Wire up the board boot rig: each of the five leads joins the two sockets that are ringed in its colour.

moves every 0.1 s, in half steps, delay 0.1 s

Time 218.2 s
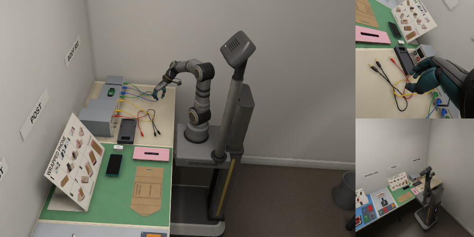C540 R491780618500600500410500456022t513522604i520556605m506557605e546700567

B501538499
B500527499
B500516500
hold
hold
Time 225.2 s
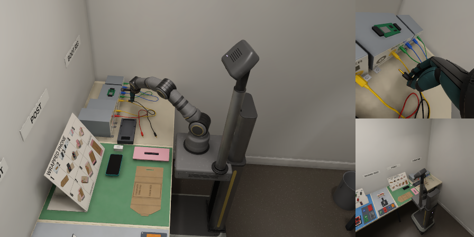C540 R444811648489599495499504600006t513529604i520549606m505547605e497728569

R494542506513506501500
hold
hold
hold
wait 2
R485502502500504493500
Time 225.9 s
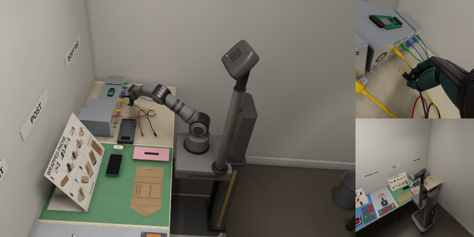C540 R444815648488599500501500600006t513529604i520549606m505547605e494732567

R468504501500508486500
R454504502499510478500
R452504501501510477500
R458504502500508481500
R467504500500506488500
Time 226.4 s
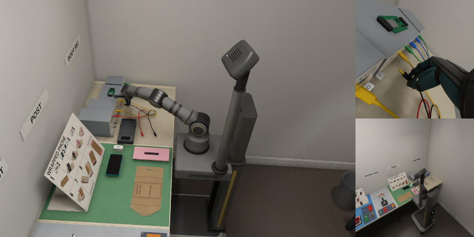C540 R436816649502600500507500600006t513529604i520549606m505547605e489744570

R474502500500502493500
R479500499
R481500500
R483498501
R487500501
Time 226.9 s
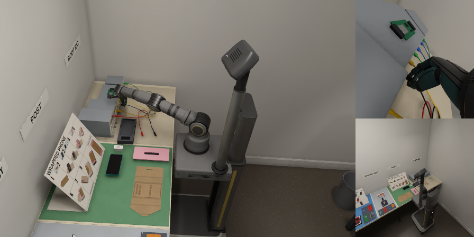C540 R431816648505600500508500600006t513529604i520549606m505547605e488752573

hold
hold
hold
R508498498501500503500
R527498498501498506500
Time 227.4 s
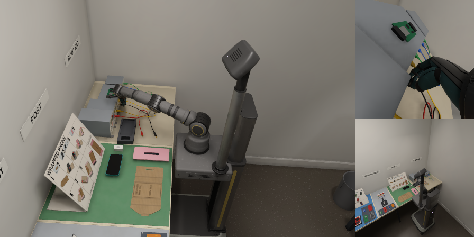C540 R431816649506600500509500600006t511530604i520549606m505547605e488752574

R549494498500494514500
R562492499501490522500
R561492496501490524500
R552494497501490522500
R533496497
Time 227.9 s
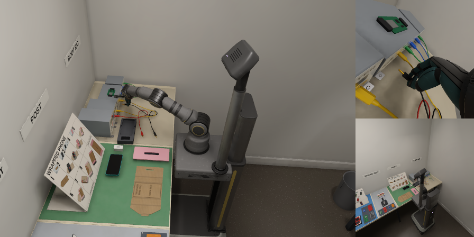C540 R441815648492600501503500600006t512529604i520549606m505547605e492735566

R516498501498498506500
R504500500
hold
hold
R478502501501504491500
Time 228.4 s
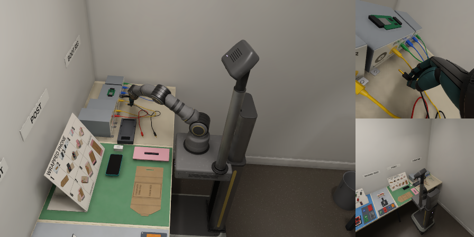C540 R444815648488599500501500600006t512529604i520549606m505547605e494732567

R457504501499508483500
R441506500499510478500
R445506501500508481500
R458504499500504488500
R469500500
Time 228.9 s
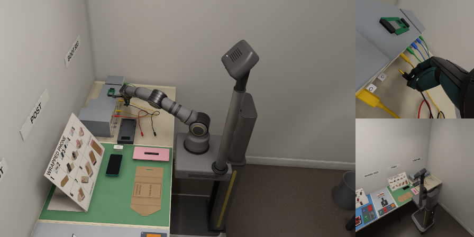C540 R435816648500600500507500600006t512529604i520549606m505547605e489745570

R477500499
R479500499500500500500
hold
R493500500
R497498501
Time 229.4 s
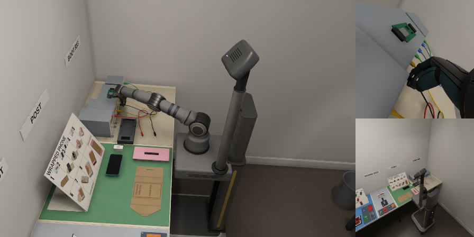C540 R430816648502600500507500600006t512529604i520549606m505547605e488750572

hold
hold
R496498500t503515495i499491497m499493497
R491498499t503516494
R487500499
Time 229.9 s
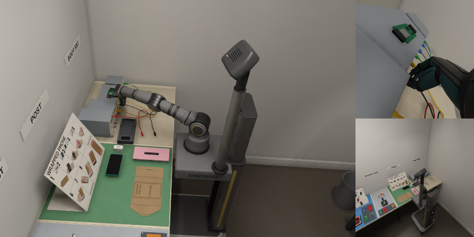C540 R429816648501600500507500600005t512530604i521549606m505547605e488750573

R484500499t502516494i498490496
R484500499
R484500499
R483500497500500500500
R480498494
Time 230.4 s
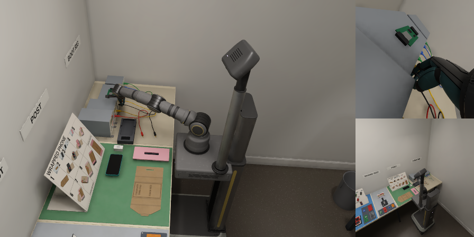C540 R427816649502600500508500600005t511530604i521548606m504547605e488754575

R480500494
R480500494
hold
hold
R492498495
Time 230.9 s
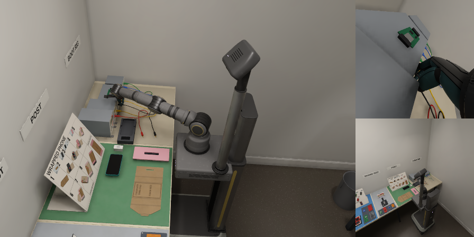C540 R426816648503600500508500600005t510530604i521548606m504547605e488758577

R499498497
R504498498
R507498500
hold
hold
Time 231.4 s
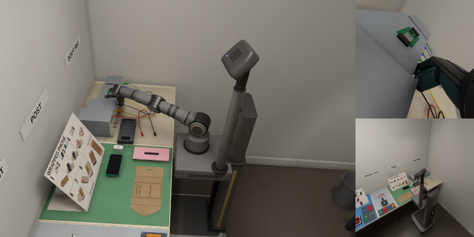C540 R427816648502600500507500600005t512530604i521549606m504547605e488754574

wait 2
Rt502510497i498495498m500497498
Rt501500499i499502499m501504499
Rt501493500i499507500m501509500
Rt501492500i500507499m501509500
Rt500493501i500506500
R500500500t500497500i500502500m500502500
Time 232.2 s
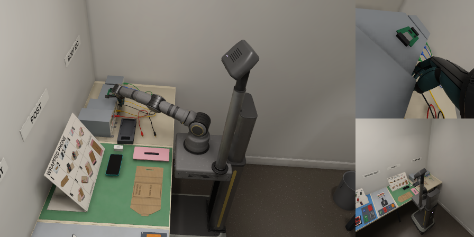C540 R428816648502600500507500600021t513523604i520556605m506557605e488753574

Rt500499500
R502498501
R507484500
R514468500501500503500
R529454499501500510500
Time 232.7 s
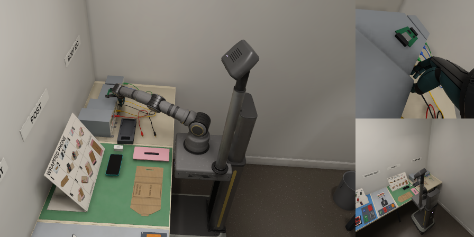C540 R428814648501600500507500600022t513522604i520557605m505557605e488751573

R540450500500500514500
R543456499500500514500
R537466497500500512500
R522480499500500507500
R510490499
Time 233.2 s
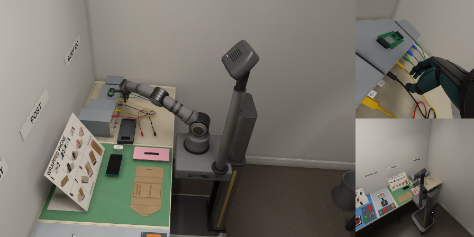C540 R436805648491600500507500600022t513522604i520557605m505557605e492735567

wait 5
R499498502
hold
hold
hold
R504476493500496500500t500498500i500502500m500502500
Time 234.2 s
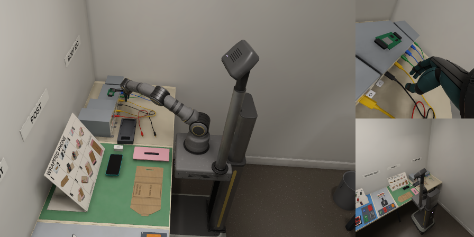C540 R436805648491600500507500600022t513522604i520557605m505557605e492735567

R507450488500492500500
R513416480500484500500
R518396471501476498500
R525400457499458497500
R531418444499442497500
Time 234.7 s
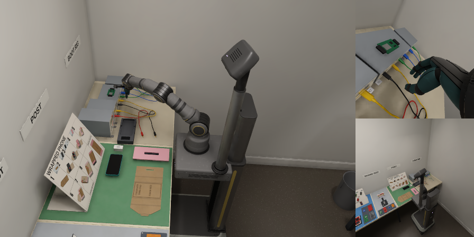C540 R439788643492600500492500600026t512520604i520558605m505559605e500722563

R535452437499430497500
R535478437500426496500
R535494437500424496500
R534498439502424497500
R535498437501424498500
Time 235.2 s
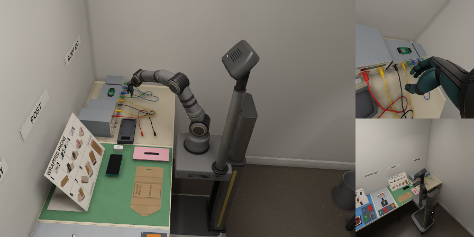C540 R446782631495600497445500584026t512520604i520558605m505559605e521707562

R535498437502424497500
R535500437502424497500
R534500439501424498500
R534500439501424498500
R533502436500424500500
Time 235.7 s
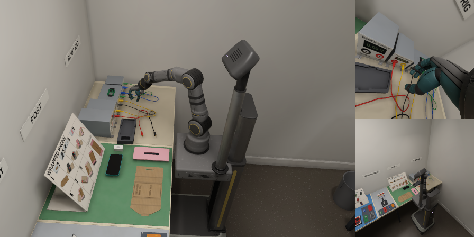C540 R455782617499600498408500540026t512520604i520558605m505559605e534702563

R534518434500424500500
R533542436500426500500
R531584444500438500500
R524620454500452500500
R521634463500466500500
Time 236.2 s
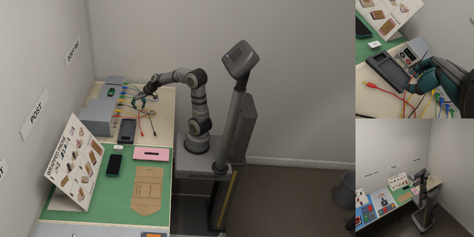C540 R462791603500600499401500487026t512520604i520558605m505559605e534703565

R516624470502474501500
R514598478502480501500
R510572485503486499500
R505542492501492498500
hold
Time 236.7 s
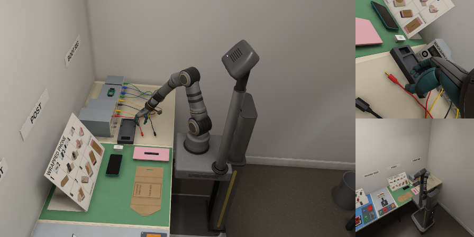C540 R466815597500600500404500470026t512520604i520558605m505559605e528708575

hold
hold
R500518493
R501536484500502500500
R501546479
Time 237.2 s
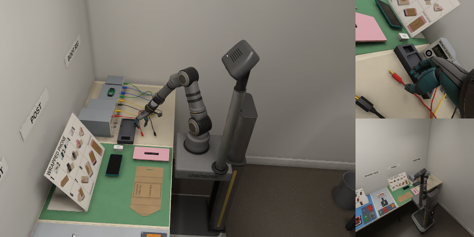C540 R466820595500600500405500470026t512520604i520558605m505559605e526709577

R502546482499504502500
R502540489
R502532494
R498518499
R498508499
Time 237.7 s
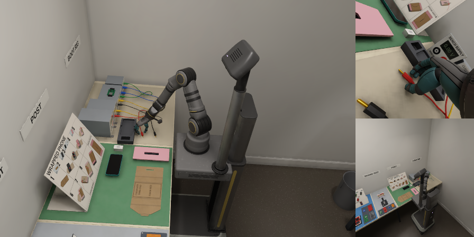C540 R466827593500600500404499472026t513520604i520558605m505559605e524713582

hold
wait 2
Rt500505500i500495500m500496500
hold
Ri500495500m500496500
Rt500505500i500495500m500496500
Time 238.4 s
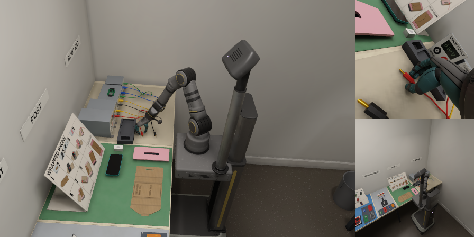C540 R466827593500600500404500472019t512522604i520553605m505554605e524713582

Ri500495500m500496500
Rt500505500i500495500m500496500
Rt500505500i500495500m500495500
Rt500506500i500495500m500495500
Rt500506500i500494500m500495500
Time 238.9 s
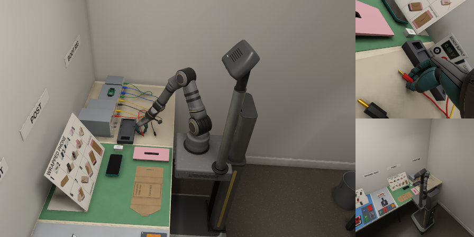C540 R466827593500600500404500472010t512525605i521547606m505548605e524713582

Rt501501499i499499499m500495500
Ri499500499m500495500
Rt501508498i499495498m500499499
Rt501514497i499493498m500499498
Rt501519495i498492498m499497497
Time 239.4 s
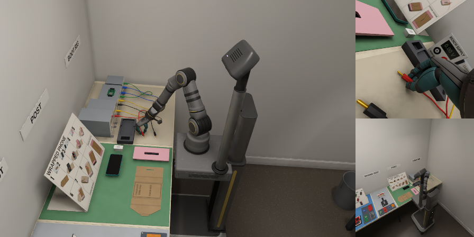C540 R466827593500600500404500472007t512526605i521545606m506545605e524713582

Rt502517495m499495497
Ri498492497
hold
hold
R499480502
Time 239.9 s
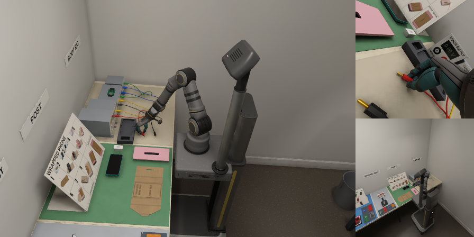C540 R466827593500600500404499472006t512527605i521545606m505546605e524713582

R496454502501502498500
R492418502501512491500
R486392503502524482500
R481376504503538473500
R476372508500546469500
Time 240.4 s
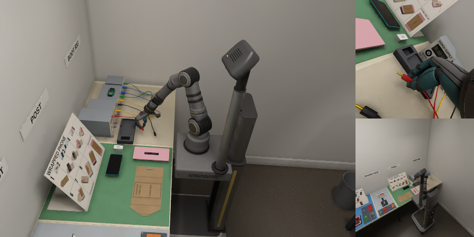C540 R465809594509600500402508483006t511527605i521545606m505546605e529705568

R473396509497558475500
R473432513496568481500
R473466513495574490500
R473486513494574494500
R474496512494574498500
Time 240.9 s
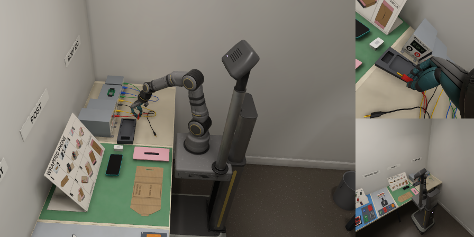C540 R459794596520597489407522530006t511527605i521545606m505546605e531702559

R472500511494576498500
R475502510494576501500
R475502510494576501500
R475502510496576502500
R475506510496576502500
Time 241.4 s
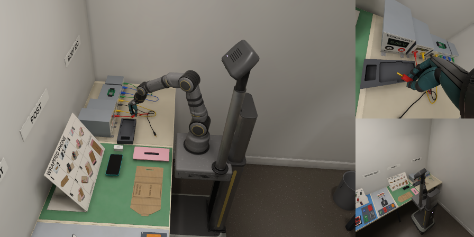C540 R453794598508597475443525578006t511527605i521545606m505546605e526704557

R472524511500574504500
R469550511501574506500
R465574511506568506500
R466588509510560506500
R471582508510548506500
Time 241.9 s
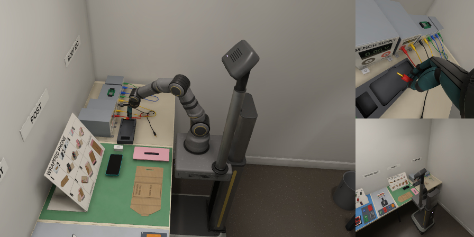C540 R446806600493597477485522596006t511527605i521545606m505546605e512710553

R480566506508536505500
R487540506505524503500
R493518503
hold
hold
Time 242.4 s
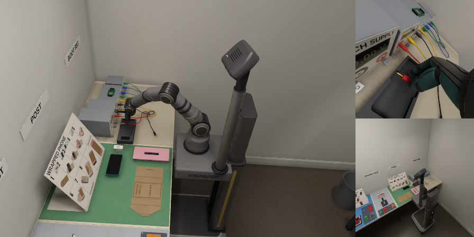C540 R443815601487598483501518598006t511527605i521545606m505546605e503717550

R487500501502506494500
R472502503500514488500
R462504504499520483500
R459506505498522480500
R462506504497522482500
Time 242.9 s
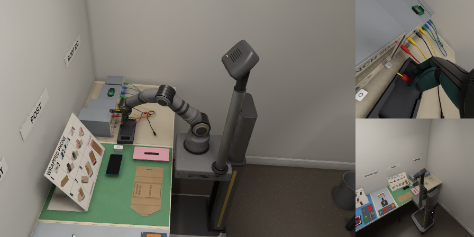C540 R437816602496599483515517597006t511527605i521545606m505546605e497723550

R463504503498518485500
R468502501498512492500
R474500500
R478500501
R480500502500500500500
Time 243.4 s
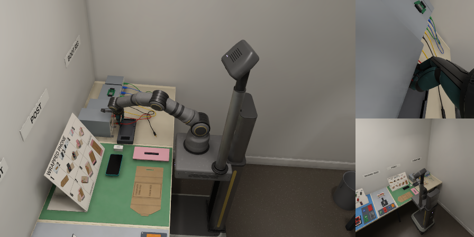C540 R431816601500598483523517596006t511527605i521545606m505546605e491732552

hold
hold
hold
hold
R493500500t503518494i497491496m500494497
R488500500t503519494m500493497
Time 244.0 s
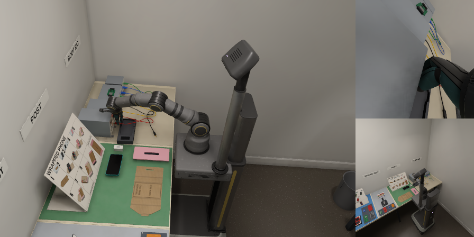C540 R429816602500598483523517596005t511527605i521545606m505546605e490733553

R486500500i497490497
R484500499i497490496m499492496
R481498497t505518494
R481500497
R480498494
